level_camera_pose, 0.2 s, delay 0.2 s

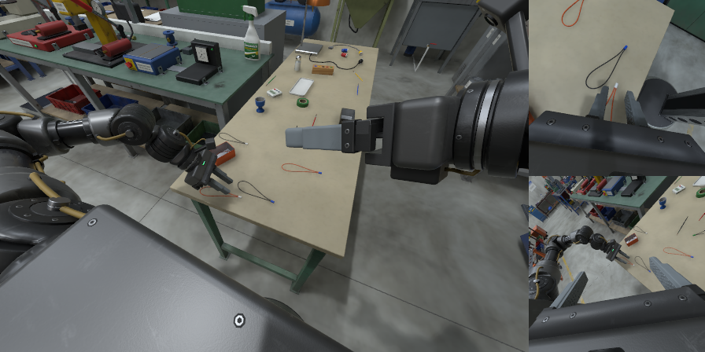R 83 157 200, -59 52 62, 80 29 52, 110. L -117 496 367, 65 76 -8, -11 0 -99, 30. Camera 557, 0 77 63, 100 0 0
R521539300441552562580529552110 L471624342565576492489500401030

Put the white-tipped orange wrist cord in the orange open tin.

L478631341565576493489500401015
